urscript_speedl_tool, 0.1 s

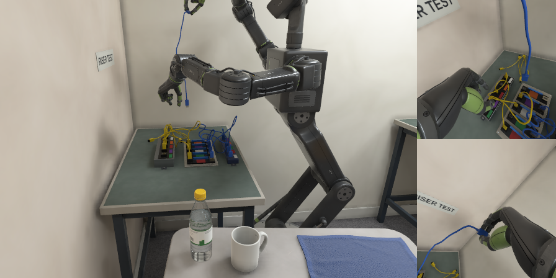R -81 -98 1364, -50 84 18, -80 -54 27, 12, tips 16 34 124, 23 61 125, 7 61 125, -10 43 56, -22 42 51. L -150 279 1189, 16 94 31, 88 0 -47, 16, tips 15 -25 124, 15 -69 126, 6 -44 74, -10 -40 66, -22 -39 60. Base. Camera 553, 0 35 94, 100 1 0

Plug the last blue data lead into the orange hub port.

speedl(in_tool([0.000, 0.000, 0.000, 0.00, 0.00, 0.00]), a=5) # right
rq_move(255) # right
set_thumb([0.000, 0.000, 0.000]) # right
set_index([0.000, 0.000, 0.000]) # right
set_middle([0.000, 0.000, 0.000]) # right
set_ring([0.000, 0.000, 0.000]) # right
set_little([0.000, 0.000, 0.000]) # right
speedl(in_tool([0.031, -0.006, -0.057, -0.12, 0.01, 0.33]), a=5) # left
rq_move(212) # left
set_thumb([0.000, 0.000, 0.000]) # left
set_index([0.000, 0.000, 0.000]) # left
set_middle([0.000, 0.000, 0.000]) # left
set_ring([0.000, 0.000, 0.000]) # left
set_little([0.000, 0.000, 0.000]) # left
set_base([0.000, 0.000, 0.00])
